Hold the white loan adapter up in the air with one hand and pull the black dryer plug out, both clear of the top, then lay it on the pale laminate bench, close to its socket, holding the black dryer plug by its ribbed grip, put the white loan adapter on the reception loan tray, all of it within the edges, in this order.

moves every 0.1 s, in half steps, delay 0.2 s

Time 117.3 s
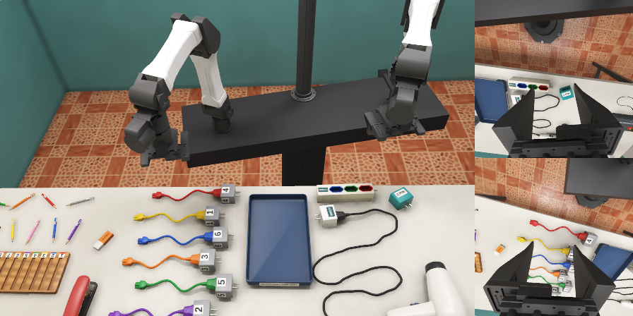C547 R438713456499600502599501511075 L586712464499600500599501513075

hold
R518502492497492497500 L497498488495508504500
R546506481490480492500 L491494471487520510500
R578510469484466485500 L486492454481534515500
R610512461480454480500 L480492437472546521500
R625514456476448476500 L476494427470554525500
R630516452473446475500 L478496422466558526500
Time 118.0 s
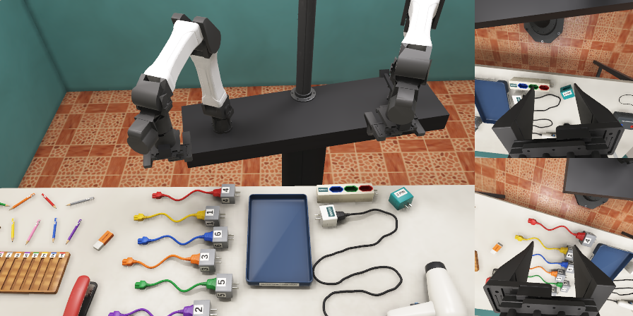C547 R441714454501600501599499516075 L586712463498600498600503508075

R629522450474446472500 L480500423468560526500
R629526446477446473500 L480504423468562526500
R630528443479446472500 L479504426470562525500
R632530442479446472500 L479506426469564523500
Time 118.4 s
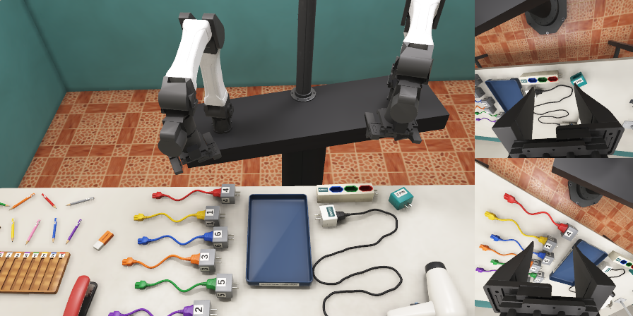C547 R458716449511599495592492539075 L584711456487599489598511486075

R635530443480446472500 L479506426469564523500
R635532445482446471500 L481504425469564523500
R637532444482446471500 L481500425467564524500
R639528443479446472500 L481496425467564524500
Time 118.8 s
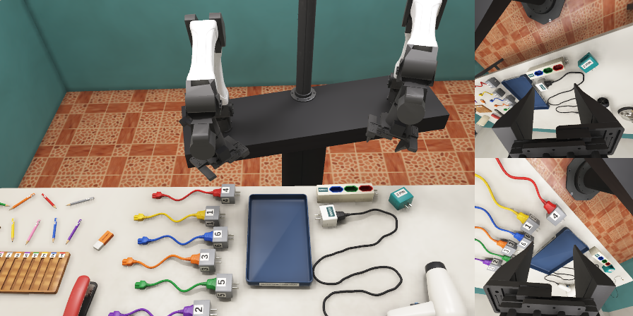C547 R475718442523597490578488562075 L583712449475595483590517460075

R641520438476444471500 L482494427465564525500
R639512434473444470500 L479494428467564524500
R639510433473444470500 L480496432468564526500
R639508433471444469500 L480496437470564525500
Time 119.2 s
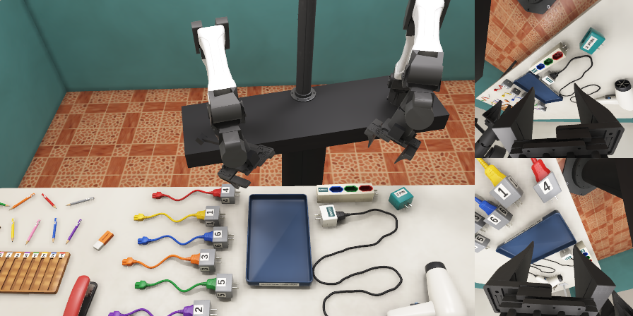C547 R493722437535593491559485579075 L581712442462590480575518437075

R640510436473444469500 L482496440470564525500
R641512443473444470500 L482496447472562526500
R642514444475442470500 L484496450472562526500
R642516444475442470500 L484498455474562525500
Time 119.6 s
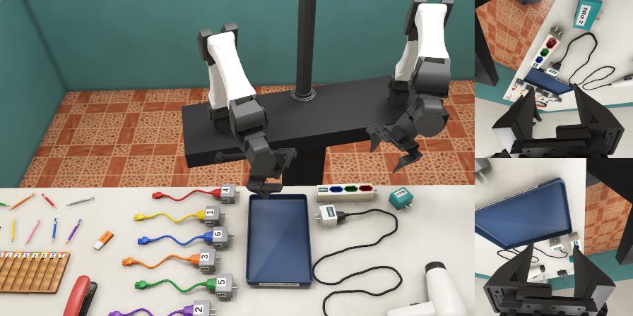C547 R511725431547588493537487592075 L580712434449584482555516418075

R633522450475444470500 L484500461478560523500
R622528458476448471500 L484502465479556523500
R600536470480456476500 L487504471482550519500
R578540478485464481500 L488504479486542517500
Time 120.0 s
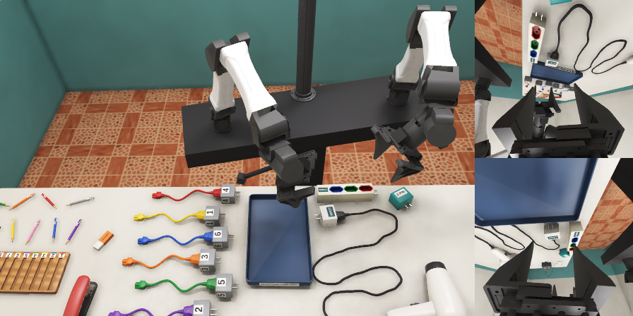C547 R530728424558582499510493599075 L578711426436576487529508405075

R560548482490476487500 L492504488491532513500
R552562483494486492500
R543568487496492495500
R534570493497496499500 L500504500501508506500
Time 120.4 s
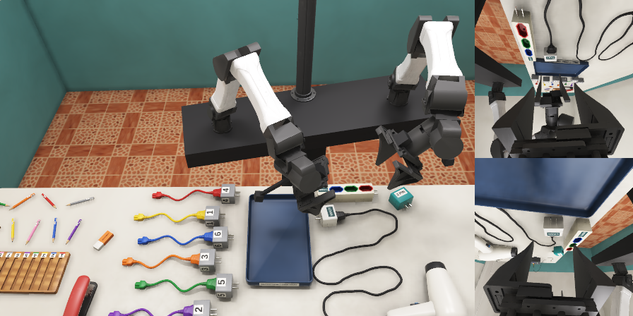C547 R539735423562578505496497600075 L576711423430571493511501401075

R526558499498500501500
R514544502
R506534504
hold
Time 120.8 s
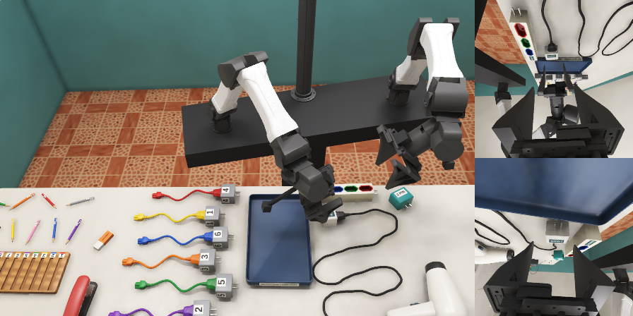C547 R543742422563578505493499600075 L576711423429570495507500400075

hold
hold
hold
R497530508
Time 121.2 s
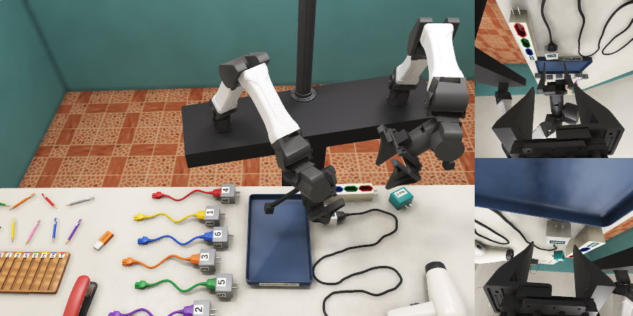C547 R544742421564577504493501600075 L576711423428570495507500400075

R505544511505502502500
R514560516504500500500
R522574519
R525580522504498498500
R523576516503500501500
R518564510
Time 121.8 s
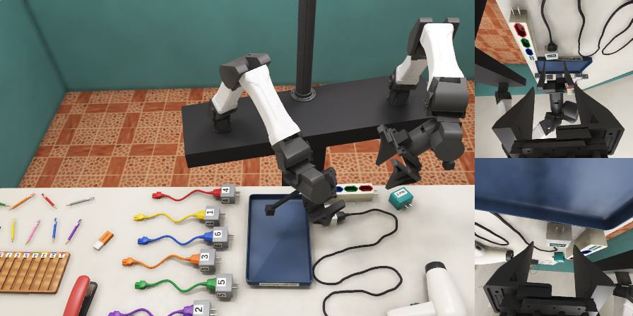C547 R545745422564577504493501600075 L576711423428570495507500400075

R512546501
hold
hold
hold
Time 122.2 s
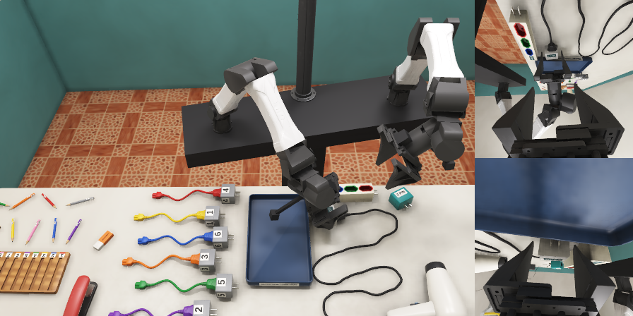C547 R548752424564577505492500600075 L576711423428570495507500400075

R498526505503504503460
R497526508503502503460
R497526508504502505460
R497526508504502505460 L501506497
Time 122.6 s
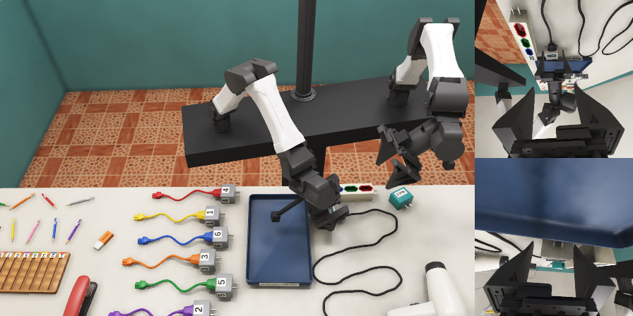C547 R549752423565576504492502600073 L576711423428570495507500400075

R497520508503502503490
R502490504503502501490
R506452499503502497490 L498508496
R509410496501502487500 L490514498502500499500
R511368495501502478500 L477522497499498494500
R514334492499502468500 L462532498498498490500
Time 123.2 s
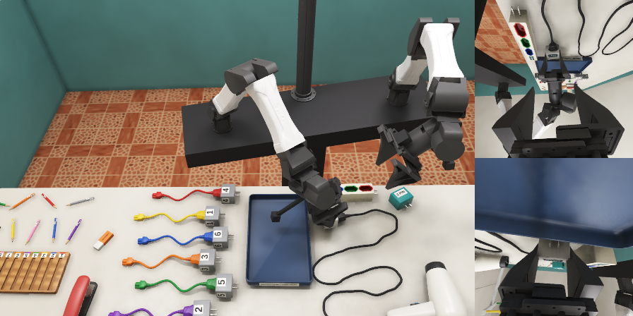C547 R549752423565576504492502600050 L576711423428570495507500400075

R515316489498502461500 L450544496498496486500
R512324488497502460500 L439550501497498484500
R509352496500500465500 L438548499495496485500
R508388507 L450548496496496486500
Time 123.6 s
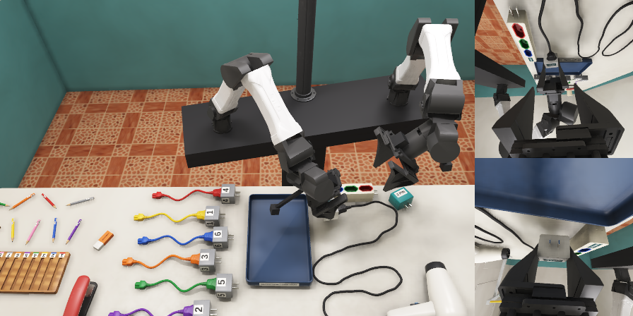C547 R548741423569572504494501600050 L573713423430571495507500400075

R509418516504498480500 L464546494497494488500
R511436515 L479538492498494490500
L489532490
R511446504
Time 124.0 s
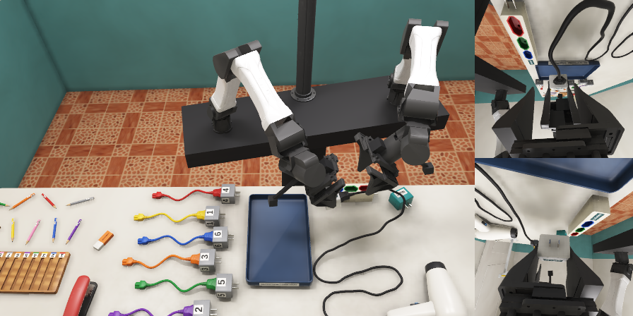C547 R548727422577564503495502600050 L564719425434575495506498400075

L498526495
hold
L497526499505498496500
hold
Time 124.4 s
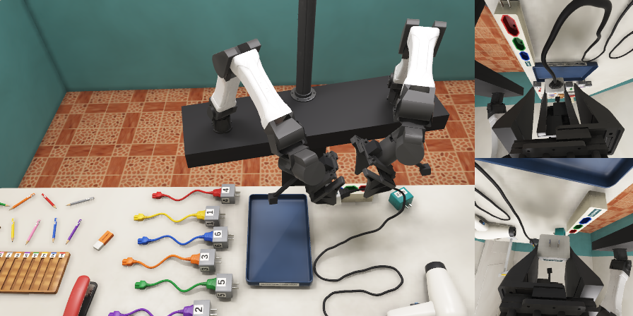C547 R548726423577564504495501600050 L563719424435576493507496400075

hold
L480528496504500498500
L463530491503502501500
L448536486502502504500
L437538482500504504500
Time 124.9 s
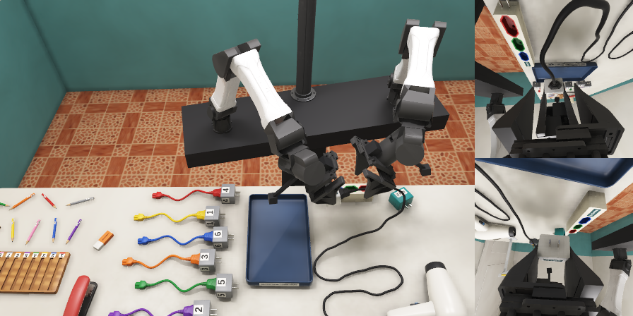C547 R548726423577564504495500600050 L563720423435576492507496400075

L440534479497502503500
L448526477
L463518477495498502500
hold
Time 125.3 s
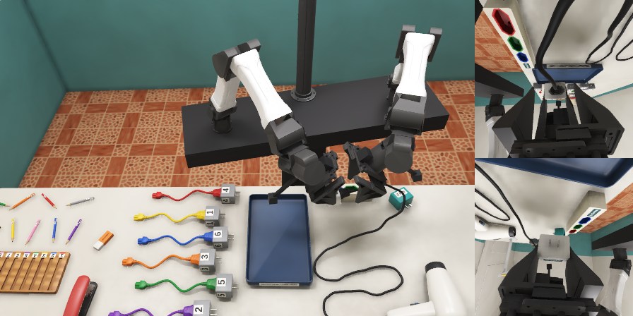C547 R548726423577564504495500600050 L558725423435576495505499400075

L485510481
hold
L492510486497498499500
hold
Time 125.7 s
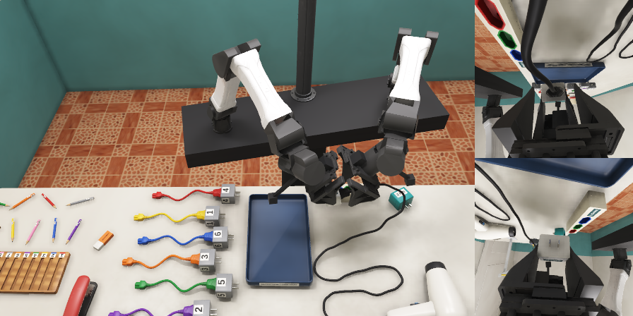C547 R548726423577564504495500600050 L554726422434575494506497400075

hold
L492510488499498498460
L492510488499498498460
L492510488499498498460
L493512490499498498460
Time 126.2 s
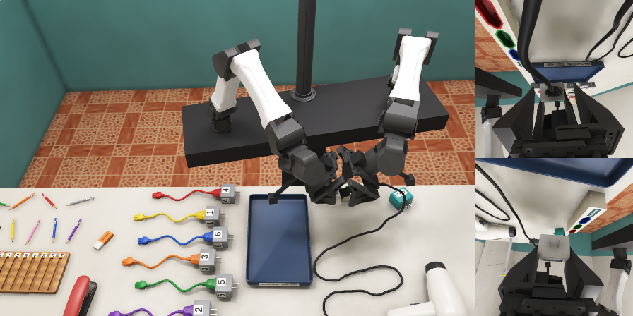C547 R548726423577564504495500600050 L554726422434575494506497400059

L491512491499498498467
L492512488
R497468499500500496500 L507514490499496494500
R478494495502506505500 L528516494501492488500
R455518492507512516500 L551518497502488481500
R431540494511518528500 L574520499506484475500
R410558495515522537500 L592522504508480470500
R389570498519526546500 L613526508509476463500
R369580502522530554500 L636530509513472457500
R350588504525534561500 L660534509514468450500
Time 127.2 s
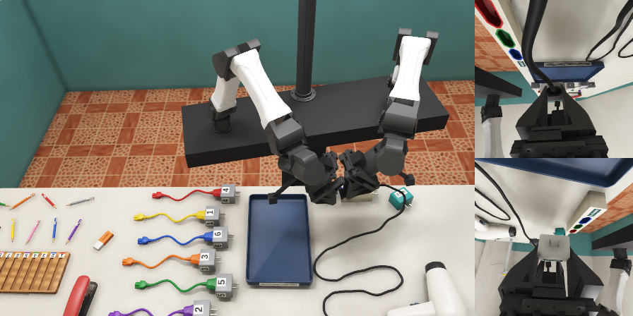C547 R547726422576564503495500600050 L555726421434575493507497400026

R330594507526538567500 L681532508516464442500
R311602514530540576500 L702532509519460436500
R301606516532542580500 L712532511520460432500
R302606518 L712530511
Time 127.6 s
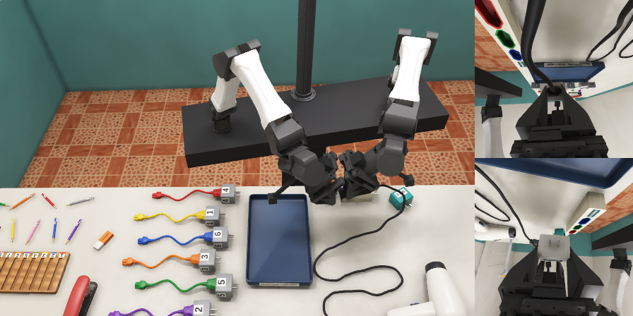C547 R546727423575566504496499600050 L556726422435575494507498400026

hold
R319596516 L697526507516462438500
hold
L540496521
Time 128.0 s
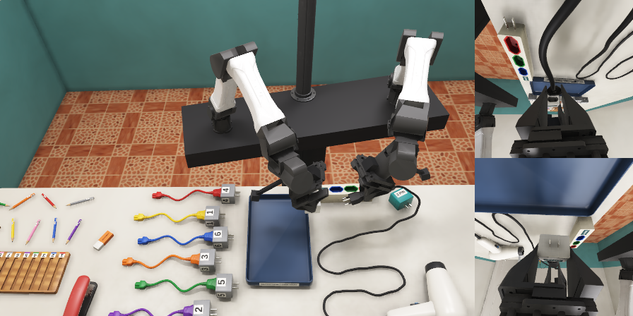C547 R530735421561579499511492599050 L573730421450586491520502402026

L505492520
R494514516498492501500 L466504513495510504500
R498510514491482489500 L425520510491518519500
R502506514481472478500 L389544507488528532500
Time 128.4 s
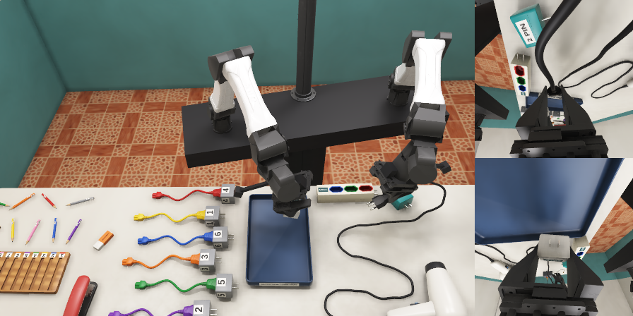C547 R522739423552586500516490598050 L582732422459591491526502403026

R507494510472464467500 L360556502483534545500
R514476498465462461500 L357562495481534550500
R517466484461464458500 L367570492483530549500
R519466478466472465500 L391576492488524541500
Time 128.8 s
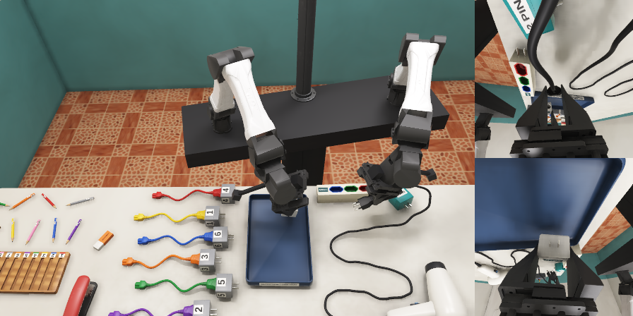C547 R521744428555584505508489599050 L572739425451587495517504401026

L413580493492516530500
L430580497493510519500
R515480493487490486500 L442576498496504511500
L451568498496500506500
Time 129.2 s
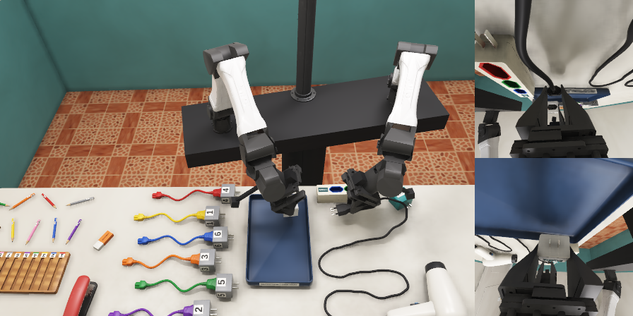C547 R521742426564577502496500600050 L558748425437578496507501400026

L462560498497498503500
R507482497 L474550501
hold
L494536505
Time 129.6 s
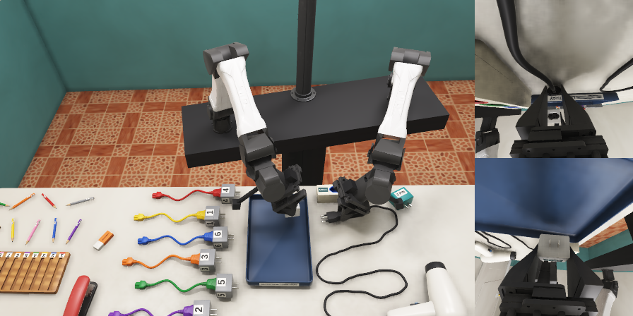C547 R522742426565576502494502600050 L552754424435576495506498400026

L497536508505498496500
hold
hold
L499536512505500496524
hold
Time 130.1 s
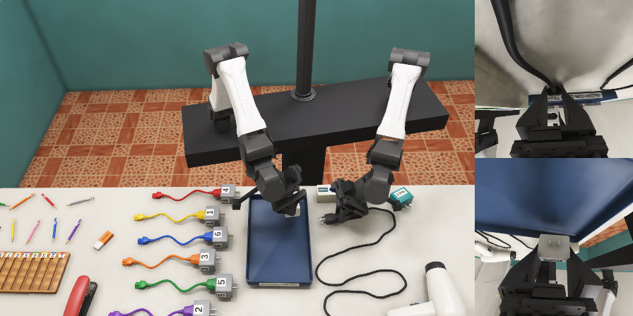C547 R522742426566575502494502600050 L551754423434575493506496400026

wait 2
L499526512
L500492504503500497500
R505484498 L504446498500502500500
R502506499494496496500 L513398501499502503500
R499532503497498499500 L527352501495504504500
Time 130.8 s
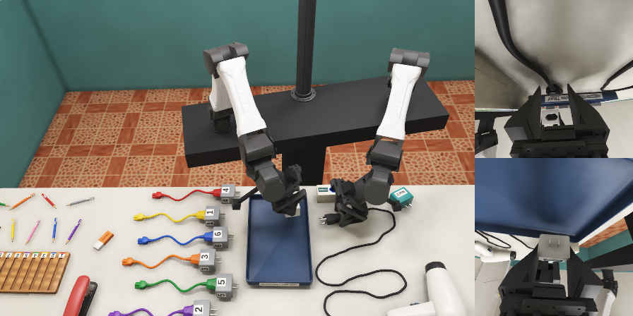C547 R522742426566575502494502600050 L551755423434575493506496400050

R494554507498498501500 L548312498
R490570507500498504500 L570292495489504509500
R487574506501498506500 L584308497
R487572501499500507500 L587350509
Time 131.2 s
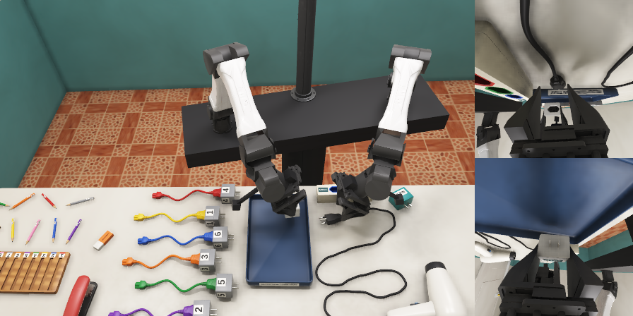C547 R522744426566575502494503600050 L555743424435575494506498400050

R488554499 L568408524
L538452531507506501500
hold
hold
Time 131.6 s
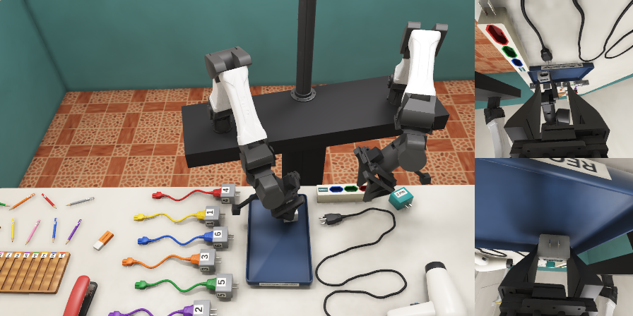C547 R521751428564577504494500600050 L565723420432573488508492401050

R493520499498498505525
hold
hold
hold
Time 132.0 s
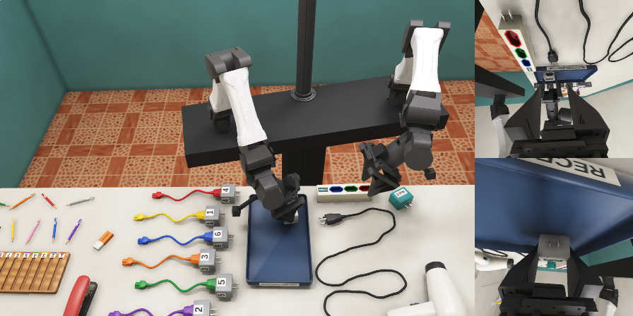C547 R521752427564576502494503600068 L568723424433574493506496400050

R492514501
R495486498499500503500
R498448495496500502500
R494404496496498500500
R487358495495498498500
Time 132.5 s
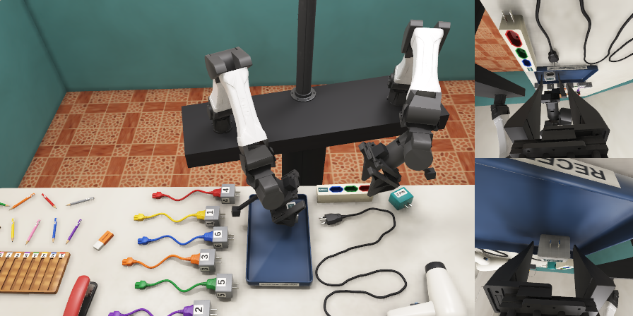C547 R521752427564577502494503600075 L568723424433574493506496400050

R476330491489498494500
R463328495490498493500
R452354506
R452388520505496496500
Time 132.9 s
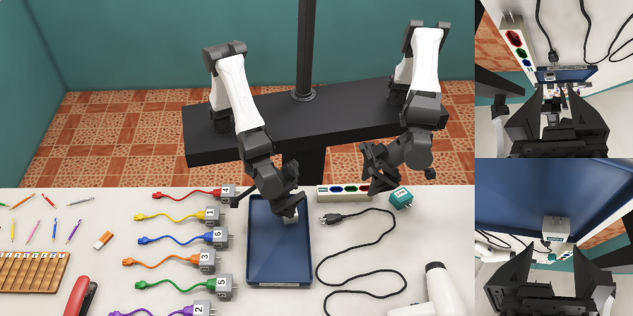C547 R519734425565576498494507600075 L568723424433574493506496400050

R465426525
hold
R493466523
L496474502
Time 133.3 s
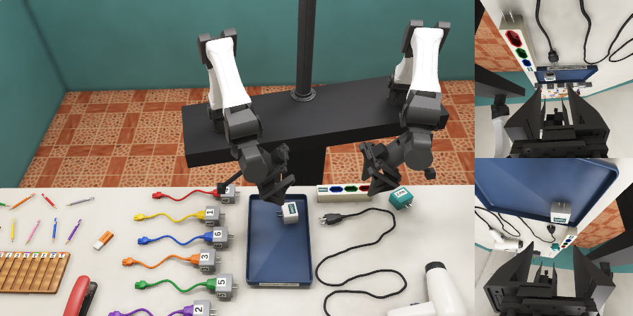C547 R513723425565576498495506600075 L568723424433574493506496400050

hold
R504470500
hold
hold
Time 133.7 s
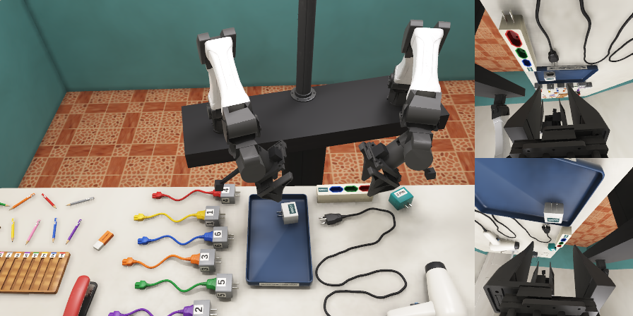C547 R512723427564577502494502600075 L568723424433574493506496400050

hold
hold
hold
hold
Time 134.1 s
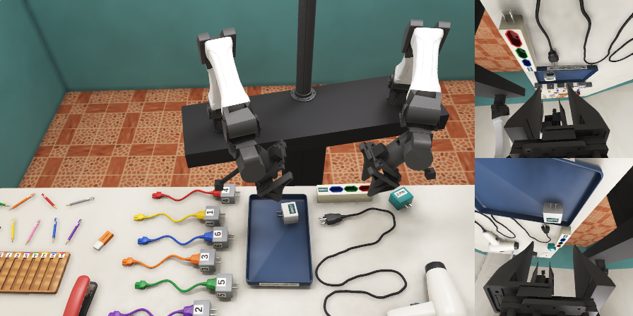C547 R512723428564577503494502600075 L568723424433574493506496400050

hold
hold
hold
hold
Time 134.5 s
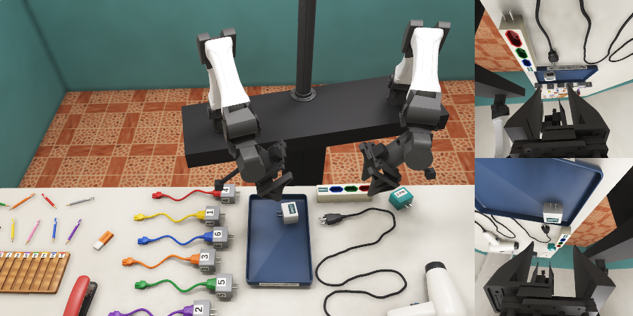C547 R512723428564577503494502600075 L568723424433574493506496400050

done
